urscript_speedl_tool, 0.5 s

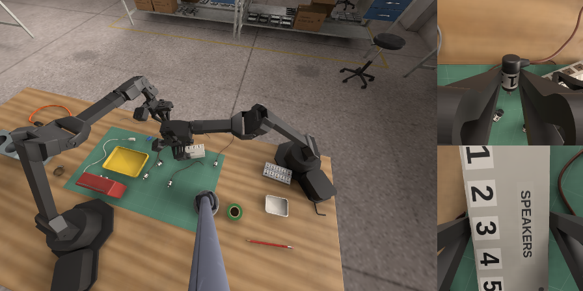R -145 628 321, 23 97 3, 16 -1 -99, 66. L -249 552 437, 22 95 -21, 95 -25 -18, 14. Camera 649, 0 87 49, 100 0 0

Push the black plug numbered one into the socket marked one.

speedl(in_tool([0.035, -0.002, -0.015, -0.01, -0.65, -0.01]), a=5) # right
rq_move(2) # right
speedl(in_tool([0.000, 0.000, 0.000, 0.00, 0.00, 0.00]), a=5) # left
rq_move(241) # left
